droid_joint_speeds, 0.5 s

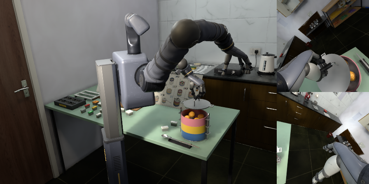R joints -6 130 26 121 105 -56 50, 463 -270 464, 0 0 -100, 100 0 0, 96, tips 15 -12 123, 21 106 124, 4 106 125, -13 107 122, -28 104 102. L joints 67 31 -70 127 53 -80 42, 420 -3 257, 1 0 -100, -68 73 -1, 11, tips 15 -33 124, 23 -59 125, 6 -59 125, -10 -42 56, -22 -42 51. Torso joints 770. Base. Camera -227 -1161 764, 22 92 -33, 96 -26 -7

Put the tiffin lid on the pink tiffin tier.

[0.00, 0.00, 0.00, 0.00, 0.00, 0.00, 0.00, 0.00, 0.000, 0.000, 0.000, 0.000, 0.000, 0.000, 0.000, 0.000, 0.000, 0.000, 0.000, 0.000, 0.000, 0.000, 0.000, -0.07, -0.05, -0.08, 0.03, -0.05, 0.07, -0.10, 1.00, 0.000, 0.000, 0.000, 0.000, 0.000, 0.000, 0.000, 0.000, 0.000, 0.000, 0.000, 0.000, 0.000, 0.000, 0.000, 0.000, 0.000, 0.000, 0.000]
